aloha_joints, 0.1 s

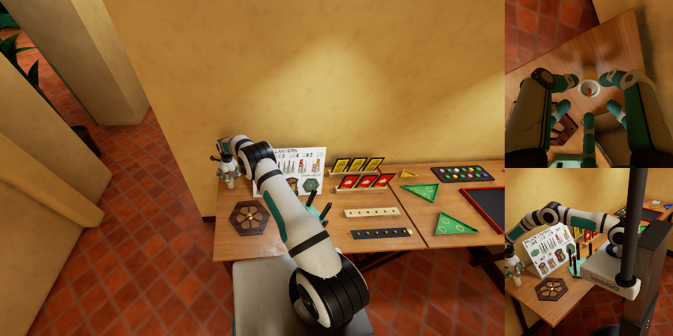R joints -19 74 55 0 52 101, 716 223 928, 0 0 -100, 13 -99 0, 57, tips 0 -37 147, 35 -12 147, 21 29 146, -21 30 147, -35 -12 147. Torso joints 873. Base. Camera 20 179 1815, 64 -9 -76, -13 -99 0
[-0.327, 1.286, 0.955, -0.001, 0.899, 1.770, 0.36, 0.000, -0.037, 0.147, 0.035, -0.012, 0.147, 0.021, 0.029, 0.146, -0.021, 0.030, 0.147, -0.035, -0.012, 0.147, 0.873, 0.000, 0.000, 0.000]

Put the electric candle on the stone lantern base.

[-0.326, 1.335, 0.917, -0.001, 0.885, 1.769, 0.36, 0.000, -0.037, 0.147, 0.035, -0.012, 0.147, 0.022, 0.030, 0.147, -0.021, 0.030, 0.147, -0.035, -0.012, 0.147, 0.874, 0.000, 0.000, 0.000]
